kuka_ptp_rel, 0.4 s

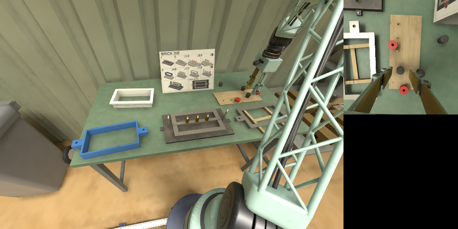R joints 38 41 92 0 47 -120, 690 -518 84, 0 0 -100, 99 -14 0, 64. Torso joints 70. Base. Head -11 48. Camera 57 195 648, 66 -13 -74, -19 -98 0

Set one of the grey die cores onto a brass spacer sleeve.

PTP_REL {A1 0.07, A2 1.70, A3 0.87, A4 -0.01, A5 -2.56, A6 -0.06}
